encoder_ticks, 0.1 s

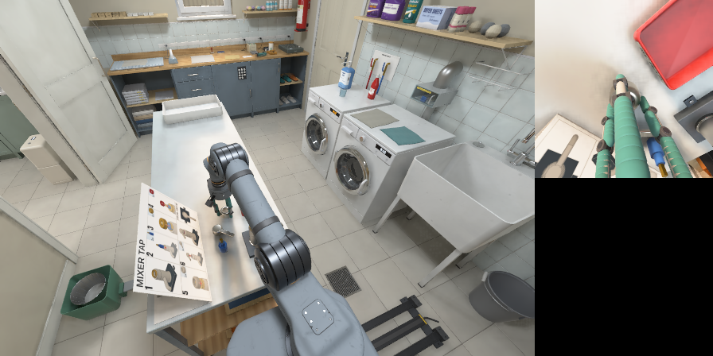R joints -11 1 65 70 -14 51 -4, 673 106 886, 1 0 -100, 0 -100 0, 54. Torso joints 858. Base. Camera 18 140 1697, 68 -26 -69, -35 -94 0
1924,2065,2790,2850,1894,2631,2002,54,858,0,0,2048

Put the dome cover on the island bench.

1924,2065,2802,2848,1898,2617,2006,46,858,0,0,2048
